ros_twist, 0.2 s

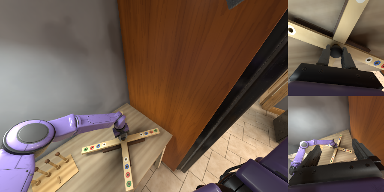R 344 -275 1607, 67 42 -61, 43 -89 -15, 94. L 511 9 898, 0 0 -100, 19 -98 0, 34. Base. Camera 132 -26 1565, 74 -24 -63, -31 -95 0

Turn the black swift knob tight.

right_twist: {linear: {x: 0.000, y: 0.000, z: 0.000}, angular: {x: 0.00, y: 0.00, z: 0.00}}
right_gripper: {position: 0.094}
left_twist: {linear: {x: 0.000, y: 0.000, z: 0.000}, angular: {x: 0.00, y: 0.00, z: -1.88}}
left_gripper: {position: 0.000}
cmd_vel: {linear: {x: 0.000, y: 0.000}, angular: {z: 0.00}}
